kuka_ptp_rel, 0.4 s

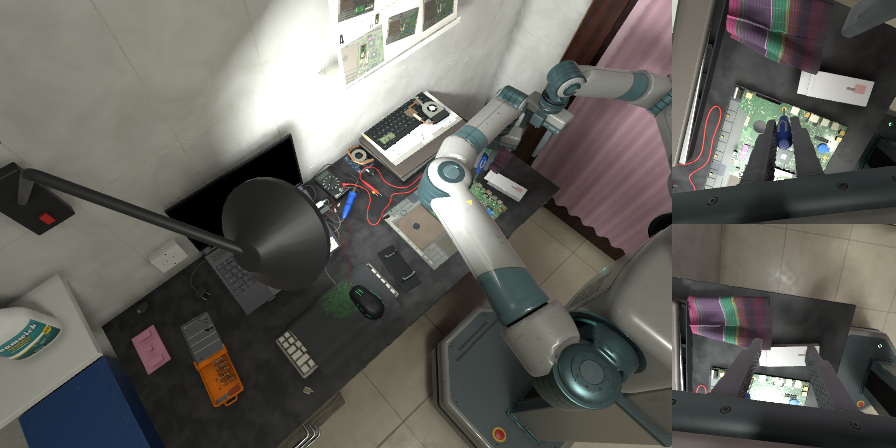R joints 68 61 -58 122 87 -106 -32, 497 -347 148, 0 0 -100, -100 1 0, 60. L joints 92 -12 -96 72 94 -85 22, 554 -216 115, 0 0 -100, -88 -47 0, 19. Torso joints 626. Base. Camera 252 577 1131, 39 -27 -88, -65 -76 -5

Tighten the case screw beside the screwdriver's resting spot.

R: PTP_REL {A1 0.25, A2 -0.04, A3 0.10, A4 -0.04, A5 0.26, A6 -0.23, A7 0.05}
L: PTP_REL {A1 -0.16, A2 -0.04, A3 0.62, A4 0.16, A5 -0.36, A6 -0.72, A7 -48.32}
L: GRIP(0.0)
SET_torso({t1 -2.4})
